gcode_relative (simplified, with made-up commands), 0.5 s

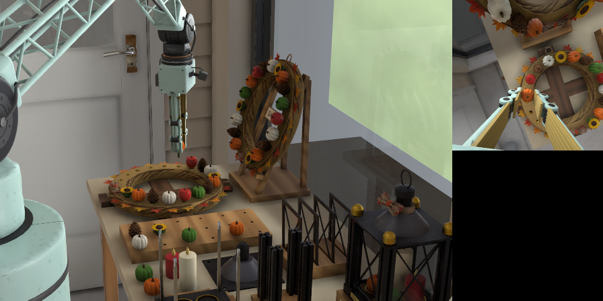R 905 -564 116, -1 0 -100, -88 48 1, 34. Base. Camera -1123 -54 858, 89 -29 -35, -31 -95 1

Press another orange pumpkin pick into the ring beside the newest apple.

G91 G1 X2.0 Y0.5 Z-15.5 A0.0 B0.0 C0.0 S24.5
